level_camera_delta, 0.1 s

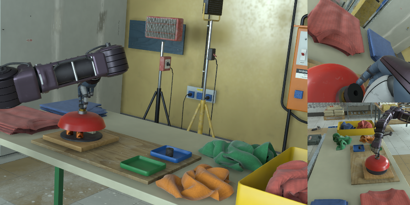R -248 346 1551, 0 100 0, -45 0 89, 22, tips 12 15 104, 12 63 105, 6 36 62, -8 34 54, -18 33 49. Base. Camera 505, 2 20 98, 100 -7 0

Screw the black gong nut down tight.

R500501501500450500501t500500500i500500500m500500500r500500502l500500501 B500500500
